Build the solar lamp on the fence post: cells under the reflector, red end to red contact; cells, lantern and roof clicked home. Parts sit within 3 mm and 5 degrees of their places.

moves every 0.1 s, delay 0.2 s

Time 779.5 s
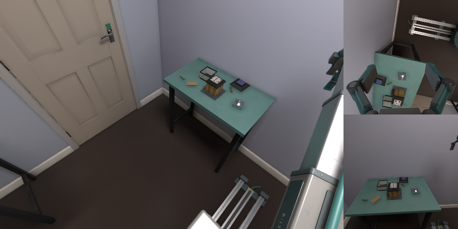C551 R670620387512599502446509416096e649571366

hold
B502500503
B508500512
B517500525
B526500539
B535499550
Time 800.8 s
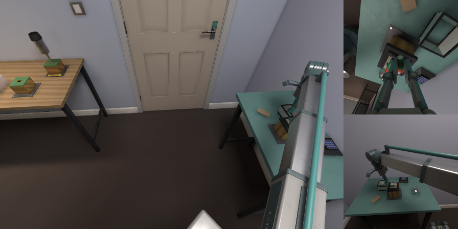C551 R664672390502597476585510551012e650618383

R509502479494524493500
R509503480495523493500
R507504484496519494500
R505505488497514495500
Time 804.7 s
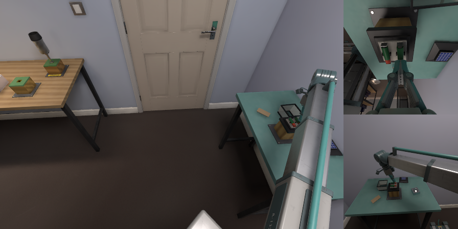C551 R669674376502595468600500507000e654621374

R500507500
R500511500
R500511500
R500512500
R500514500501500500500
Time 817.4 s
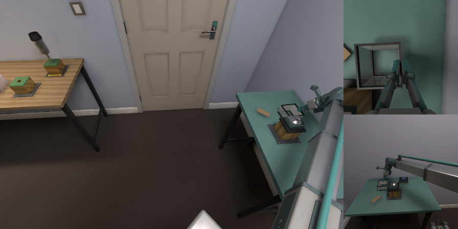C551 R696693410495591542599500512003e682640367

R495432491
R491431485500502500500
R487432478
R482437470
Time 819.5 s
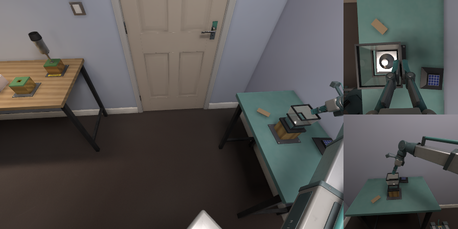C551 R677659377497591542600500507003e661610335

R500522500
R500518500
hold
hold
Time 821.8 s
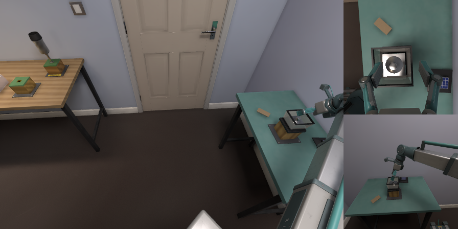C551 R669664379497591542600500506081e655614336

R495520502499500500500
R498520502498500500500
R499523502
R499524502497500500500
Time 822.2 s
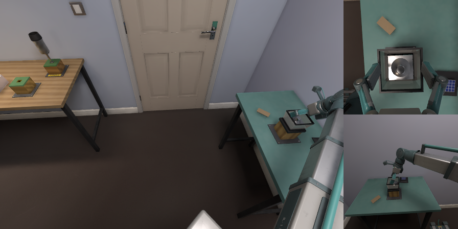C551 R666668380498591542600499506085e651618338

R499523501
R499521501
hold
hold
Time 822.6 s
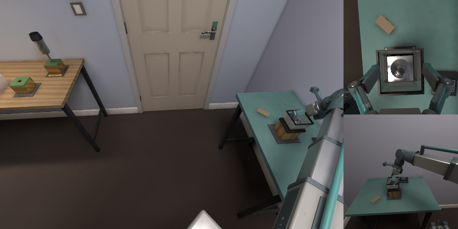C551 R666670381500591540600497506092e650620340

hold
R499508499500500503500
R499498498501499502510
R500483497501497500500
R501471497500493497490
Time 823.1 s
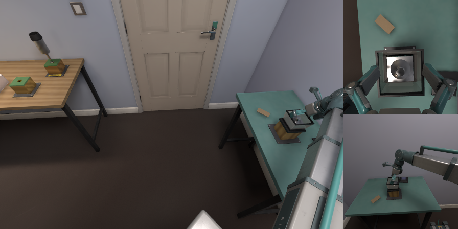C551 R666670381500592540600497506095e650620340

R505462496498489492480
R508462493496485488500
R513469491494482486500
R518475489493481485500
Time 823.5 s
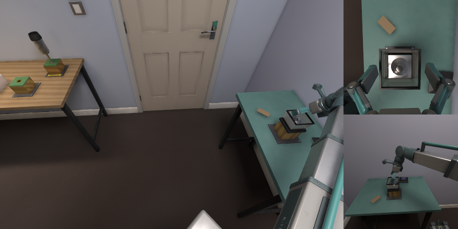C551 R666663379500592540599495512095e650613338

R522479487492480486500
R525485485491480486500
R525491485491481487500
R518495489
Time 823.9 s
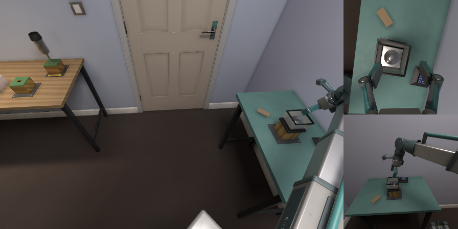C551 R671654376507594534593482532076e651605338

R510498494497493495500
hold
hold
R500500500
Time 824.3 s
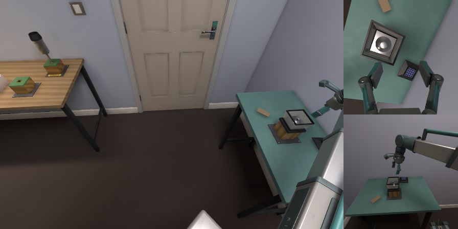C551 R677652373512595529584475548076e654602338

R500499500
R500493500499498499500
R502486499497495497500
R506477496495490494500
R512472492493485491500
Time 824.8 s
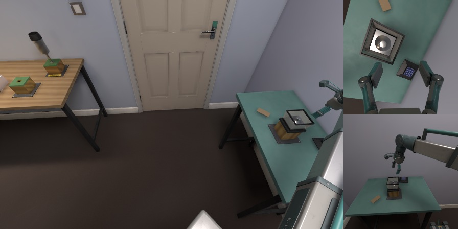C551 R677652372512595528583475549076e654601338

R522477486491482489500
R530487482490480488500
R534503480489480488500
R535515480488480488500
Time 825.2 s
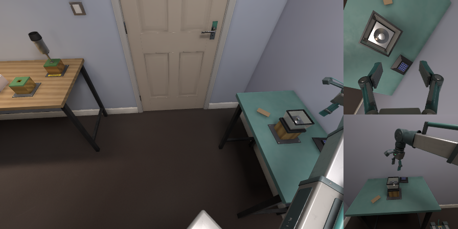C551 R680644370516596524574472561076e654594338

R532524482488480489500
R530530483487480489500
R528533485487480489500
R527535486486480490500
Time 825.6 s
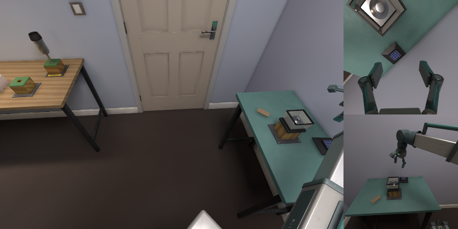C551 R690646364524596517555472579076e660597337

R524538488486479490500
R523539490486479491500
R521541491485480491500
R520542492485481492500
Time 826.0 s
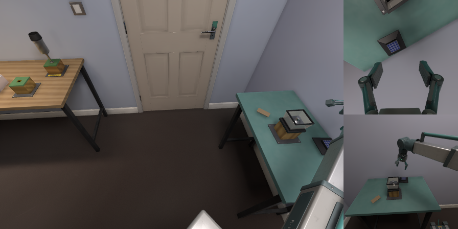C551 R699657360532594509533480592076e664606337

R520548492486483493500
R521556493488485494500
R521561494492490496500
R519563496
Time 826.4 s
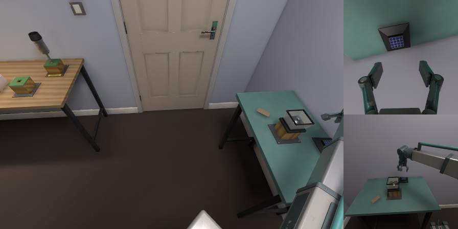C551 R706670357539592502511493599076e666619338

R515554497
R511542498
R506526499
hold
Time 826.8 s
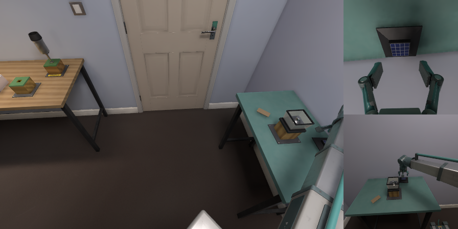C551 R712689355542591499502500600076e670636339

R501505500
hold
hold
hold
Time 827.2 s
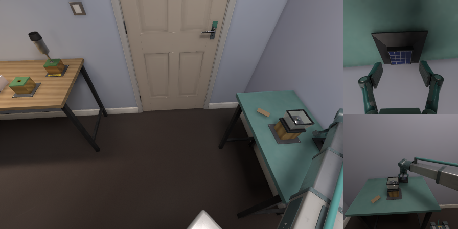C551 R713696355542591499502500600076e672642338

R502508500
R503515500
R504519500
R504517500
R503511500
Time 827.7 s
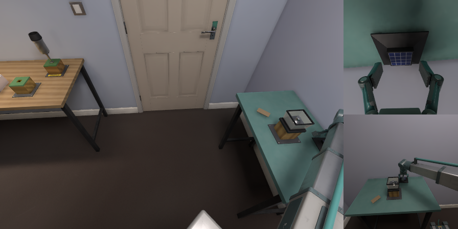C551 R714698355542591499503500600076e672644339

hold
hold
hold
R500500500500500500460
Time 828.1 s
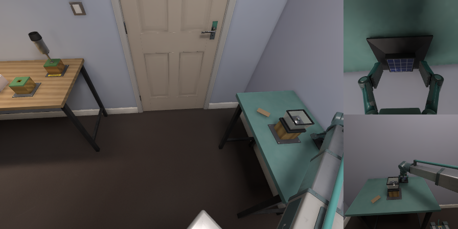C551 R715702355542591499503500600076e673648339

R500500500500500500460
R500500500500500500460
R500500500500500500460
R500500500500500500460
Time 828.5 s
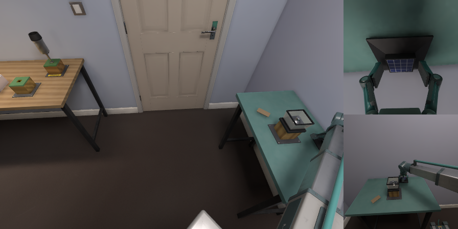C551 R715702355542591499503500600069e673648339

R500500500500500500490
R498495500500500500490
R497486500500499500490
R493471500
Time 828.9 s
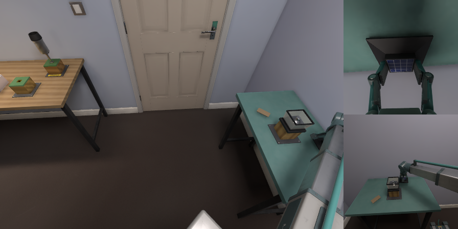C551 R715702355542591499503500600054e673648339

R489455501
R484443502500499500500
R480436503500498500500
R476433505
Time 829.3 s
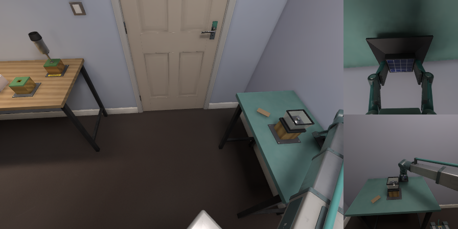C551 R713695355542591499502500600054e671642338

R472433508500498500500
R467435511500498500500
R462439514500498500500
R457445517500497500500
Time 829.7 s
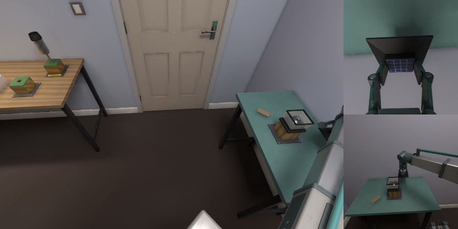C551 R706675357542591500500500600054e665624339

R450453522
R445464526500497500500
R440477531
R440492532500498500500
